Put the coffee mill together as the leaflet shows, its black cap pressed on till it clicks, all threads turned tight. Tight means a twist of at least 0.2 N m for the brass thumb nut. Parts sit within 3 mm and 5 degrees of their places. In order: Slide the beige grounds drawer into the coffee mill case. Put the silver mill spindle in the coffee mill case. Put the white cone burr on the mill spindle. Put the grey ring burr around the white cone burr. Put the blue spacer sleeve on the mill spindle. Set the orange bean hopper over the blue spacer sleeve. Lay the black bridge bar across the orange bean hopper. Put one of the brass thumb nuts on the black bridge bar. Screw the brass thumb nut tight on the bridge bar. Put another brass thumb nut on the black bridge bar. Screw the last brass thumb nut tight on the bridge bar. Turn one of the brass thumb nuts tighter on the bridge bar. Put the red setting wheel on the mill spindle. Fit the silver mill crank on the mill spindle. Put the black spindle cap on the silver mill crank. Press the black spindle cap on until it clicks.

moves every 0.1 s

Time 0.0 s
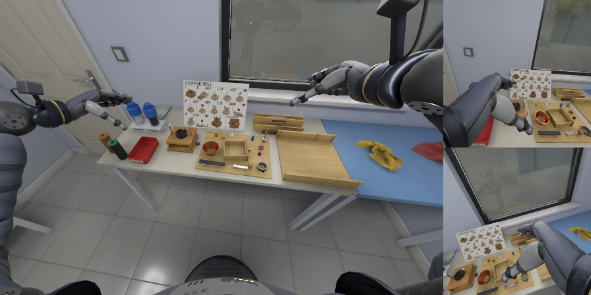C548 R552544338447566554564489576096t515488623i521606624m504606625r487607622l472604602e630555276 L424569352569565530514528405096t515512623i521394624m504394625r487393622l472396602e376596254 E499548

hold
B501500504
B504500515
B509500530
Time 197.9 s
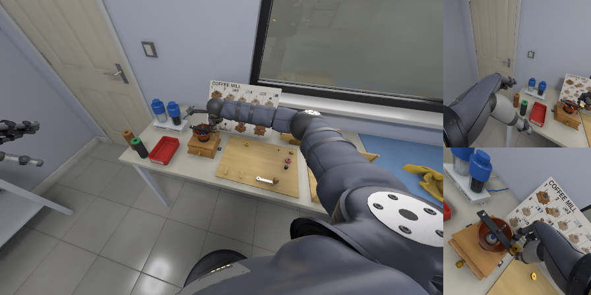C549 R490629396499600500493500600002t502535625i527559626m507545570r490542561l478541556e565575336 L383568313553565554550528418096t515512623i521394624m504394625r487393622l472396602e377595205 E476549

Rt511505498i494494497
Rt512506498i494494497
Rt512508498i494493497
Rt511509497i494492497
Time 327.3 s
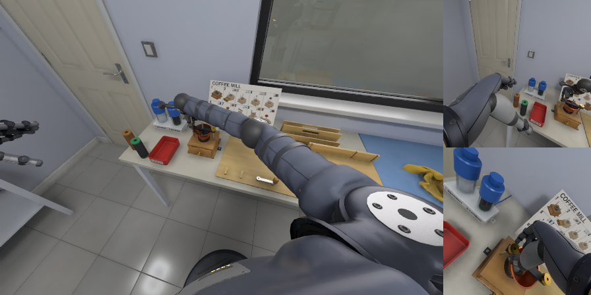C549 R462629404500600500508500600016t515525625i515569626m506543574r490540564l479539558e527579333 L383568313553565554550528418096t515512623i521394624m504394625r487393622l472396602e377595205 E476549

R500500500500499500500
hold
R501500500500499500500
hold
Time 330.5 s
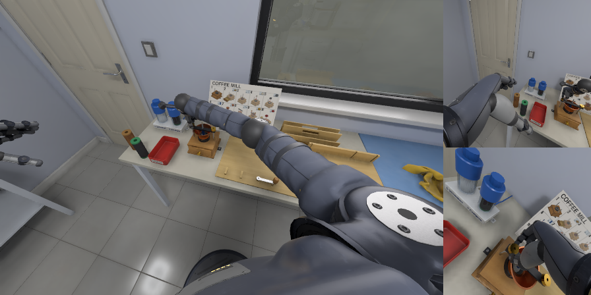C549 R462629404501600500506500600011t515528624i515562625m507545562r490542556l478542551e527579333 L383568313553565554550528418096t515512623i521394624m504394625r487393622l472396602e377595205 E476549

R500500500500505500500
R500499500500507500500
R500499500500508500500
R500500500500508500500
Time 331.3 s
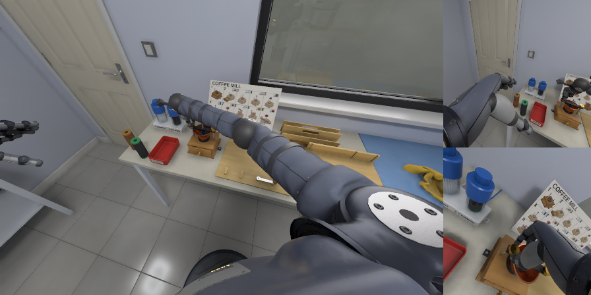C549 R462629404500600500528500596010t512528624i516561625m507545562r490542556l478542551e520577331 L383568313553565554550528418096t515512623i521394624m504394625r487393622l472396602e377595205 E476549

R501499500500507500500
R500500500500505500500
R500500499500503500500t508515496
R500500499500503500500
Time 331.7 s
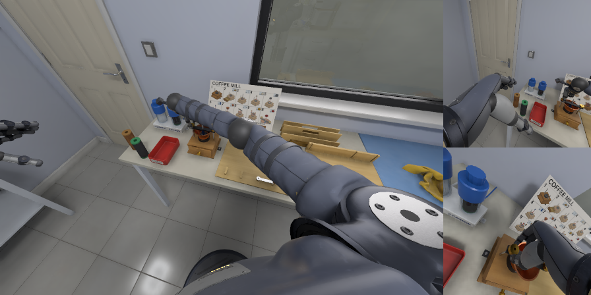C549 R462629404500600500535500594010t512528625i516561625m507545562r490543556l478542551e517576330 L383568313553565554550528418096t515512623i521394624m504394625r487393622l472396602e377595205 E476549

R500500500500503500500
R499500500501503500500
R498500500501503500500
R499500500500503500500
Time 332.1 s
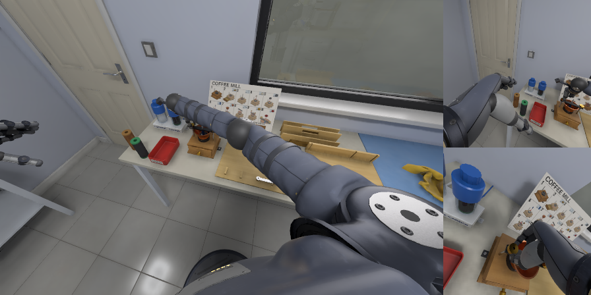C549 R462629404500600500540500592009t514528624i515561625m507545562r490543556l478542551e515576330 L383568313553565554550528418096t515512623i521394624m504394625r487393622l472396602e376595205 E476549

R499500500500502500500
R499500500500502500500
hold
hold
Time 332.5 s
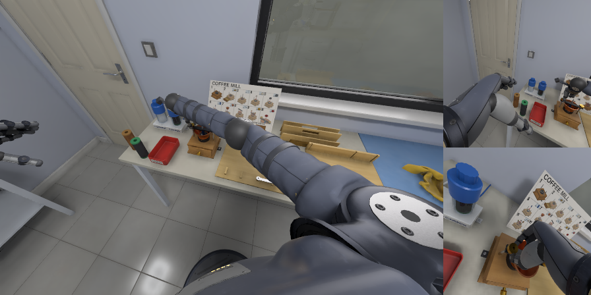C549 R462629404501600500542500591009t514529624i516560625m507545562r490543556l478542551e514576329 L383568313553565554550528418096t515512623i521394624m504394625r487393622l472396602e376595205 E476549

R500500500t505511497i501491497
Rt502504499i501497499
Rt500499500i500501500
Rt500498500i500502500
Rt500497500i499503500
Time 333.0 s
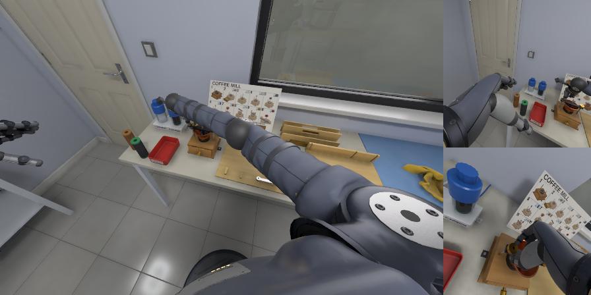C549 R463629404500600500542500591011t514527624i516562625m507545562r490543556l478542551e515576329 L383568313553565554550528418096t515512623i521394624m504394625r487393622l472396602e377595205 E476549

Rt500496500i499504500
Rt501497500i500506500m500500502r500499502l500499501
Rt501499500m500498507r500498506l501498505
Rt501501500m500499506r500499505l500499504
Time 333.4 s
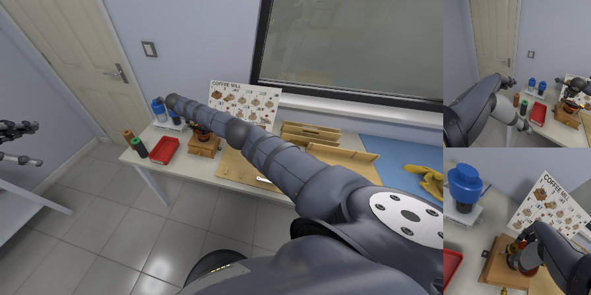C549 R462629404500600500542500591017t514524624i515568625m507545565r490542558l478541552e515576329 L383568313553565554550528418096t515512623i521394624m504394625r487393622l472396602e377595205 E476549

Rm500498508r500499503l500499503
Rm499500506r500498503l501498503
Rr500498504l501498503
hold
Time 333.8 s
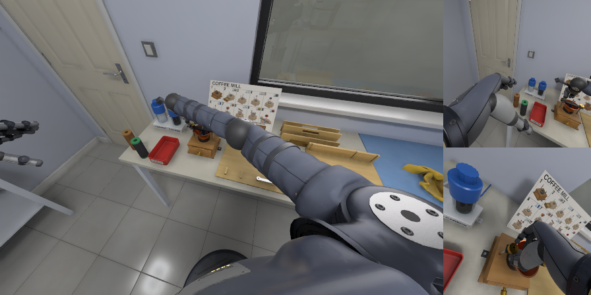C549 R462629404500600500542500591016t515525624i515569625m506543573r490539563l479538557e515576329 L383568313553565554550528418096t515512623i521394624m504394625r487393622l472396602e377595205 E476549

Rm500500501
R500500500r500501501l501501501
Rr500501501
R500500500500499500500r500501501l500501501
R500500500500491500500
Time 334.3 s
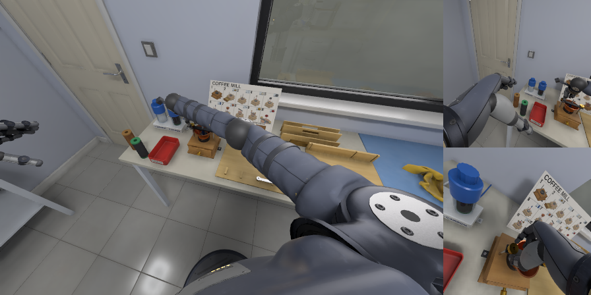C549 R462629404500600500540500592016t515525624i515569625m506543574r490540565l479539559e515576329 L383568313553565554550528418096t515512623i521394624m504394625r487393622l472396602e377595205 E476549

R500500501500481500500l500500501
R500500501500477500500
R500500501499476500500
R499500500499473500500
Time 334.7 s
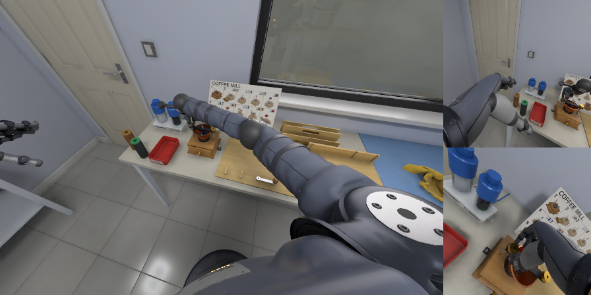C549 R462630404501600499506500600016t515525624i515569625m506543574r490540566l479539560e525580332 L383568313553565554550528418096t515512623i521394624m504394625r487393622l472396602e376595205 E476549

R499499500500471500500
R500500500500471501500
R500500500500471501500
R500500500500470500500
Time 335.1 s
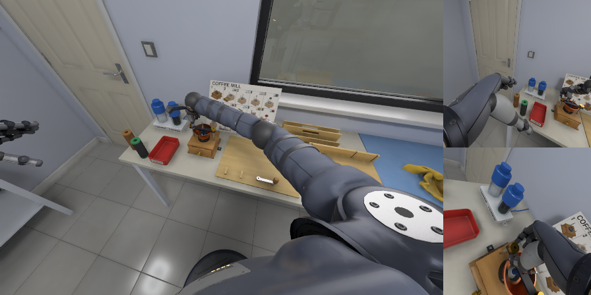C549 R462629404501600500462500593016t515525624i515569625m506543574r490540566l479539560e536582334 L383568313553565554550528418096t515512623i521394624m504394625r487393622l472396602e377595205 E476549

R500500500500474500500
R500500500500485500500
R500500501
hold
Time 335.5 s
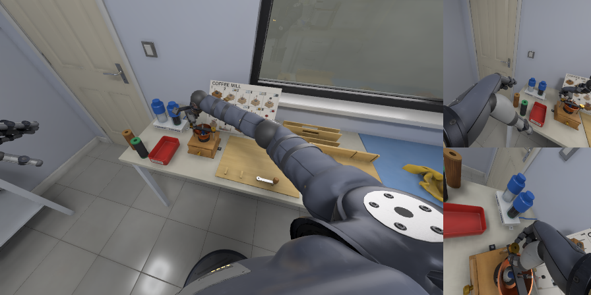C549 R462630404501600500445500584017t516524625i515569625m506543574r490540566l479539560e538582335 L383568313553565554550528418096t515512623i521394624m504394625r487393622l472396602e377595205 E476549

hold
Rt499502500
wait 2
Ri500495500
Rt499501499
hold
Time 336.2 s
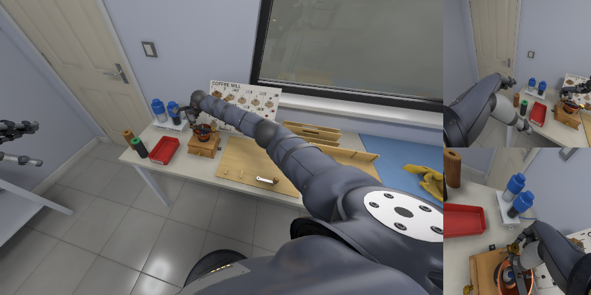C549 R462630404501600500445500584016t516523624i516566626m506543574r490540566l479539560e538582335 L383568313553565554550528418096t515512623i521394624m504394625r487393622l472396602e377595205 E476549

Ri500497500
Rt499506499i500496499l500500499
Rt500511498i501492497m500500498r500500498l500501498
Rt500516497i501488496m500500497r500500497l501500497
Rm500500497r500500497l501501497
Rm500500497r500500497
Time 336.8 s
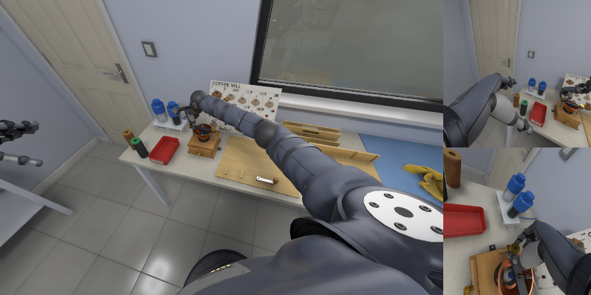C549 R461630404501600500446501584011t518527624i515564625m506543571r490540563l479539557e538582335 L383568313553565554550528418096t515512623i521394624m504394625r487393622l472396602e377595205 E476549

Ri502489497m500500497r500500497l501501498
Rm500500497l500500498
Rm500500497r500500497l500500498
R501499500m500500497l500500498
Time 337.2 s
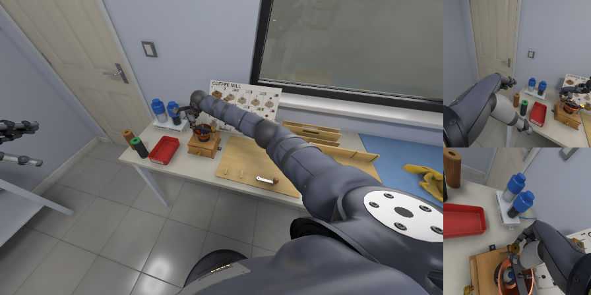C549 R461630404501600500446501584011t518528624i516564625m506543568r490540560l479540554e538582335 L383568313553565554550528418096t515512623i521394624m504394625r487393622l472396602e377595205 E476549

hold
Rm500500497r500501498l500501498
hold
R500499500
Rm500501499r500501499l500501499
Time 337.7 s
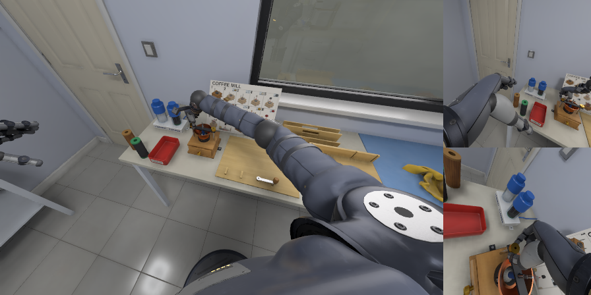C549 R461630404501600500446501584011t518528624i516564625m506544564r490541557l478541552e538582335 L383568313553565554550528418096t515512623i521394624m504394625r487393622l472396602e377595205 E476549

R500499500500500501500
hold
R501499500500500500500m500501499r499501499
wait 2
R500499500500503500500
